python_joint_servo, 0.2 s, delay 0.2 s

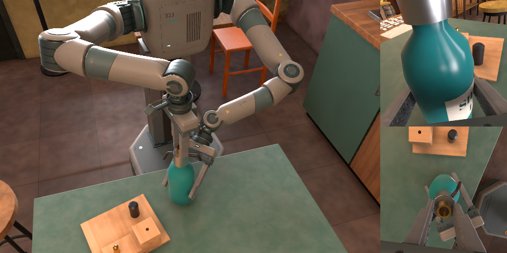R joints 111 36 -104 90 -74 89 -43, 654 -221 250, 0 0 -100, -100 -7 0, 34. L joints 71 9 -98 94 10 -39 72, 666 -236 69, 57 -70 -43, -78 -63 0, 87. Torso joints 673. Camera 1260 -450 998, -65 28 -71, 39 92 1
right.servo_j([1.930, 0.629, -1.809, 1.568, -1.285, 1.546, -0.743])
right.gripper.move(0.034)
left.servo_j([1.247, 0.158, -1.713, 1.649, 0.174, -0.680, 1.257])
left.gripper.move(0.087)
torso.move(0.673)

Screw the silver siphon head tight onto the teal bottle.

right.servo_j([1.953, 0.624, -1.847, 1.568, -1.264, 1.522, -0.248])
right.gripper.move(0.014)
left.servo_j([1.250, 0.158, -1.715, 1.649, 0.180, -0.681, 1.256])
left.gripper.move(0.078)
